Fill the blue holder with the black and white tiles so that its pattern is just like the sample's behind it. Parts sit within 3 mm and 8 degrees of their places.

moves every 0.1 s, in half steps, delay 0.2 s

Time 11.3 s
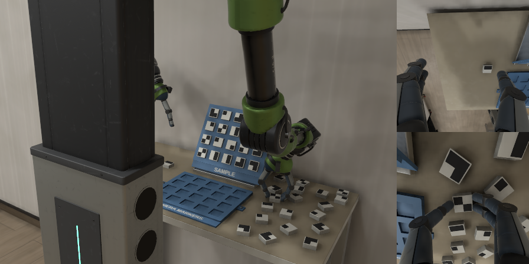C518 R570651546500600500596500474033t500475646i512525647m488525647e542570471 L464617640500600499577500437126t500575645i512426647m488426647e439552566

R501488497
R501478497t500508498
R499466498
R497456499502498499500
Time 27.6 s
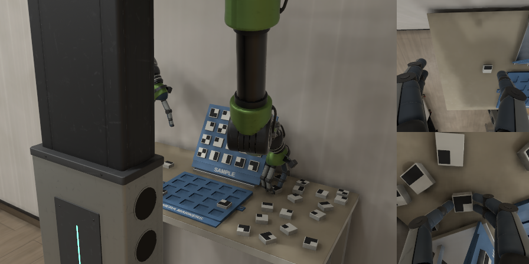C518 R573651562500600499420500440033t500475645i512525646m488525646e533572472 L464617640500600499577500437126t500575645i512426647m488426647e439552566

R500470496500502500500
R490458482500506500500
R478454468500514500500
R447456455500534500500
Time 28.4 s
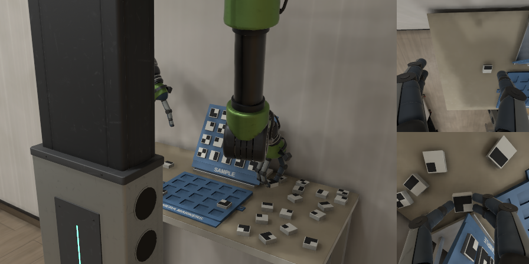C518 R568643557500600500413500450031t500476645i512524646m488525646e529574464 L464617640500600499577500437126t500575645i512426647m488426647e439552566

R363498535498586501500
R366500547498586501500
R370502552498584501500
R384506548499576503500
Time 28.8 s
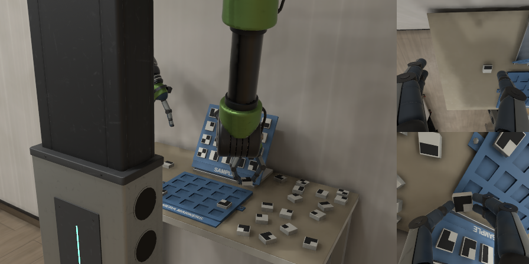C518 R543641556500600500400500499031t500476645i512524646m488525646e525572470 L464617640500600499577500437126t500575645i512426647m488426647e439551566

R402510541499564503500
R434514528499546503500
R459516517498528501500
R481512506500514500500
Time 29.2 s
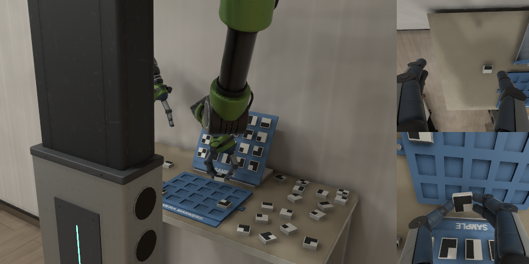C518 R523642565500600500410500543031t500476645i512524646m488525646e519565489 L464617640500600499577500437126t500575645i512426647m488426647e439552566

R492506501
hold
hold
hold
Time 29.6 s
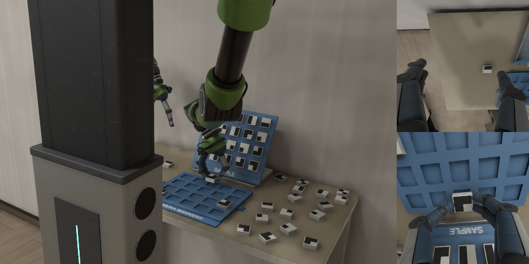C518 R518645567500600499416501554031t500476645i512524646m488525646e516560496 L464617640500600499577500437126t500575645i512426647m488426647e439552566

R503506497
R503514497501500502500
R503520497
R503518497
R501514497
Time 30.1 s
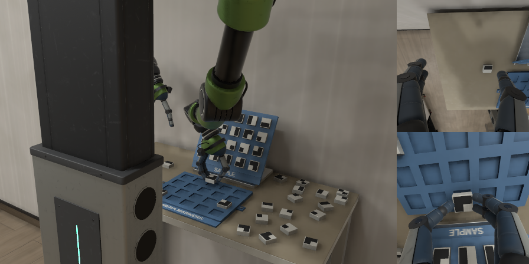C518 R518646567500600500416500554031t500476645i512524646m488525646e516560497 L464617640500600499577500437126t500575645i512426647m488426647e439552566

R500510496t500506499i500495499m500495499
R501506497t500502500i500498500m500498500
Rt500499500i500501500m500501500
R501500497t500498500i500502500m500502500
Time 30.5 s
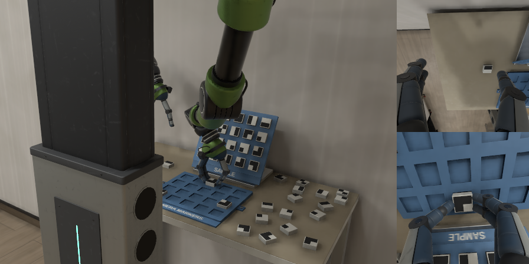C518 R518649567499600500416500554032t500476645i512524646m488525646e516559498 L464617640500600499577500437126t500575645i512426647m488426647e439552566

Ri500502500m500502500
hold
hold
Rt500499500
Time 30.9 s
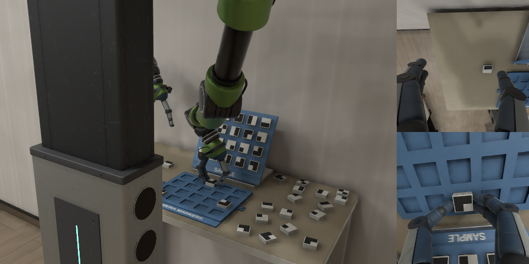C518 R518649567499600500416500554035t500474645i512526646m488526646e516559498 L464617640500600499577500437126t500575645i512426647m488426647e439552566

Rt500498500
hold
hold
hold
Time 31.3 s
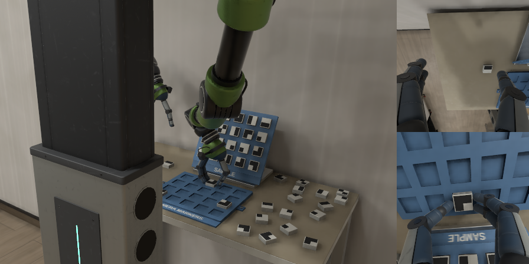C518 R518649567499600500416500554036t500474645i512527646m488527646e516559498 L464617640500600499577500437126t500575645i512426647m488426647e439552566

R500490496
R500480496
R501464497t500499500
R505454496
R522452491500504500500
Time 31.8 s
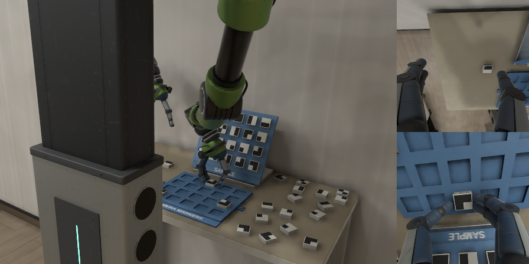C518 R518648567499600500416499554037t500472645i512527647m488527646e516559497 L464617640500600499577500437126t500575645i512426647m488426647e439552566

R548458480500510500500t500497500i500503500m500503500
R583472465500518500500
R615484454500526500500
R636494446499530498500
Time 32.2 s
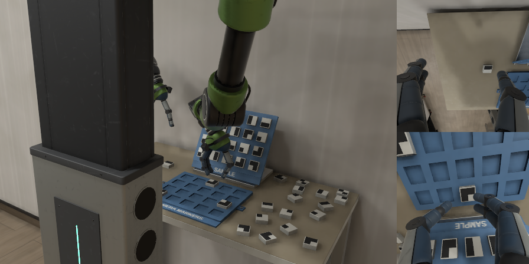C518 R523640566499600500418499557040t500470645i512528647m488528646e518562493 L464617640500600499577500437126t500575645i512426647m488426647e439552566

R647498443499534498500
R649500440499536498500
R650500440499538498500
R650498440499538498500
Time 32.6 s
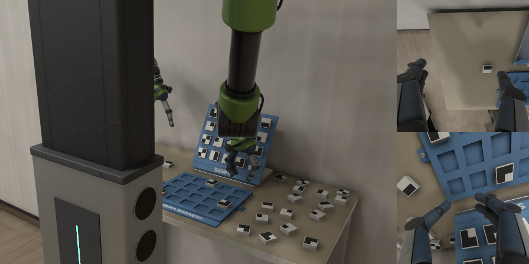C518 R545639557499600500429500570043t500469645i512530647m488530646e526567485 L464617640500600499577500437126t500575645i512426647m488426647e439552566

R650498440499538498500
R651498441499536498500
R651500441499536498500
R649502442499536498500
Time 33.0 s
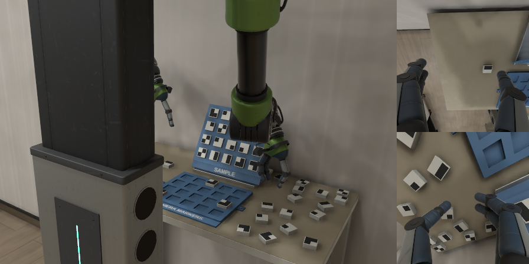C518 R567639549499600500444500583043t500469645i512530647m488530646e535568481 L464617640500600499577500437126t500575645i512426647m488426647e439552566

R645504442499536498500
R630510448501530497500
R611518454501524497500
R575524467501516497500
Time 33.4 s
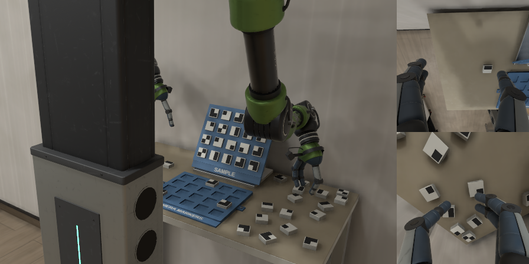C518 R595640538499600500465500594043t500469645i512530647m488530646e545566482 L464617640500600499577500437126t500575645i512426647m488426647e439552566

R544524480500510500500
R518516490
hold
hold
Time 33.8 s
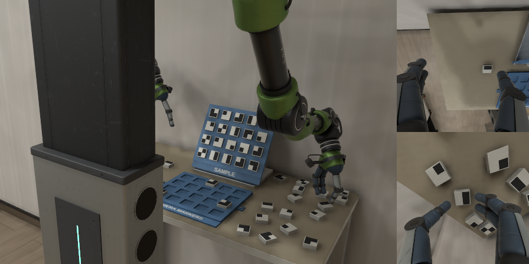C518 R608644533500600500474500597043t500469645i512530647m488530646e553563483 L464617640500600499577500437126t500575645i512426647m488426647e439552566

hold
R500516500501500497500
R500532500
R500540500
R500534500t500503500i500496500m500496500
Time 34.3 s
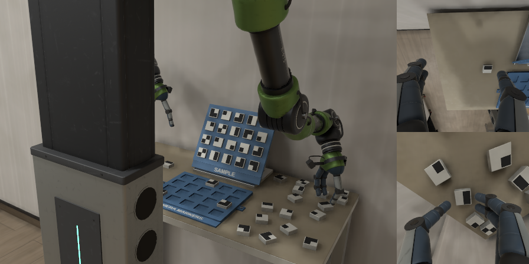C518 R609645533500600500474500597043t500469645i512530647m488530646e555562484 L464617640500600499577500437126t500575645i512426647m488426647e439552566

R499522498t500510500i500490500m500490500
Rt500503500i500498500m500498500
Rt500501500i500498500m500498500
Rt500501500i500498500m500498500
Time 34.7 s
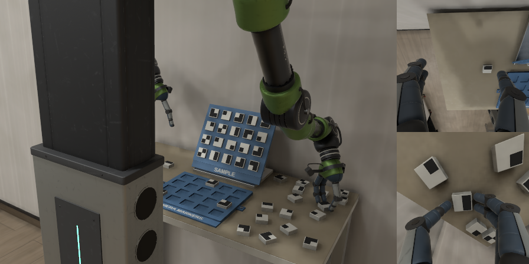C518 R609651534500600500474500597041t500470645i512528647m488528646e556560487 L464617640500600499577500437126t500575645i512426647m488426647e439552566

Rt500506499i500495499m500495499
Rt500509498i500493498m500493498
hold
Rt500508497i500493498m500493498
Rt500508498
